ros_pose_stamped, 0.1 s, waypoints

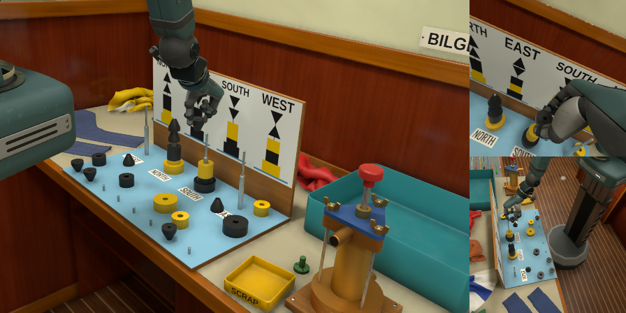R 643 17 1024, 14 31 -94, 90 -43 -1, 14, tips 16 26 124, 15 66 125, 6 45 63. Camera -267 -483 1400, 83 37 -41, 43 -90 6
pose: {position: {x: 0.6432, y: 0.0174, z: 1.0241}, orientation: {x: -0.834, y: -0.523, z: -0.145, w: 0.094}}
gripper: {position: 0.0144}
thumb: {thumb_x: 0.0157, thumb_y: 0.0259, thumb_z: 0.1243}
index: {index_x: 0.0149, index_y: 0.0658, index_z: 0.1254}
middle: {middle_x: 0.0062, middle_y: 0.0449, middle_z: 0.0633}

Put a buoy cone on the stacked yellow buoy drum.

pose: {position: {x: 0.6654, y: 0.0052, z: 1.0231}, orientation: {x: -0.838, y: -0.516, z: -0.149, w: 0.091}}
gripper: {position: 0.0007}
thumb: {thumb_x: 0.0157, thumb_y: 0.0374, thumb_z: 0.1223}
index: {index_x: 0.0165, index_y: 0.0560, index_z: 0.1226}
middle: {middle_x: 0.0062, middle_y: 0.0449, middle_z: 0.0632}
